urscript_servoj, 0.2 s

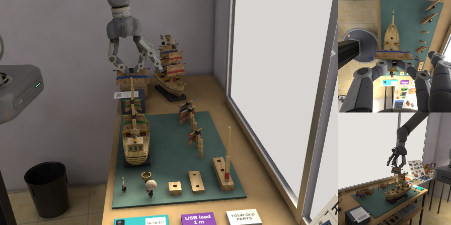R joints -69 13 -38 124 -3 48 5, 428 243 321, 8 2 -100, 99 13 8, 10, tips 0 -18 175, 30 95 176, 0 15 177, -30 95 176. Torso joints 845. Base. Camera 598 -830 668, -4 90 -43, 100 3 -3
servoj([-1.2056, 0.2304, -0.6607, 2.1596, -0.0442, 0.8447, 0.0854])
rq_move(239)
set_thumb([0.000, -0.018, 0.175])
set_index([0.030, 0.095, 0.176])
set_middle([0.000, 0.015, 0.177])
set_ring([-0.030, 0.095, 0.176])
set_torso([0.845])
set_base([0.000, 0.000, 0.0000])

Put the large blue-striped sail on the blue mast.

servoj([-1.1915, 0.2166, -0.6660, 2.1760, -0.0495, 0.8378, 0.0709])
rq_move(255)
set_thumb([0.000, -0.001, 0.167])
set_middle([0.000, -0.013, 0.163])
